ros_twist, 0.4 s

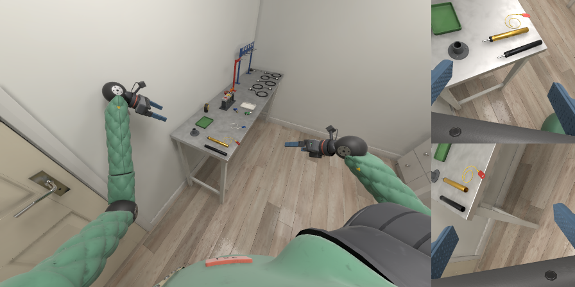R 500 -525 223, 72 24 -66, -10 -90 -43, 110. L 821 85 315, 11 -74 -67, -99 -17 3, 110. Camera 137 -25 738, 68 -18 -72, -25 -97 0

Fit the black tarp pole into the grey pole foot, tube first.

right_twist: {linear: {x: 0.025, y: 0.011, z: -0.015}, angular: {x: -0.05, y: 0.06, z: 0.07}}
right_gripper: {position: 0.070}
left_twist: {linear: {x: 0.001, y: 0.001, z: -0.001}, angular: {x: 0.00, y: 0.00, z: 0.00}}
left_gripper: {position: 0.110}
